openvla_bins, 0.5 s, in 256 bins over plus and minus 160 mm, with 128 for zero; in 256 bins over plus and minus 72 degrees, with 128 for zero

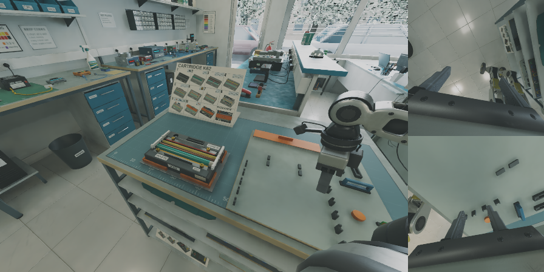R 331 124 396, 14 87 48, 69 -43 58, 49. L -478 161 139, 0 80 60, 91 -25 34, 110. Base. Head -25 37. Camera 433, 0 -80 -60

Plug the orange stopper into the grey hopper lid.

191 159 104 125 108 107 106 128 128 128 128 128 128 255 128 128 128 128 128
